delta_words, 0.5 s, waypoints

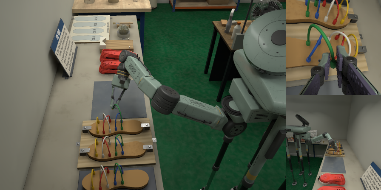R -120 886 924, -26 73 -63, -95 -30 4, 10. Base. Camera 1027, 2 66 75, 100 -3 0

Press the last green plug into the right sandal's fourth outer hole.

R right 8 down 42 near 3 tipnear 17 cw 18 tipright 14 close 10 B500500500
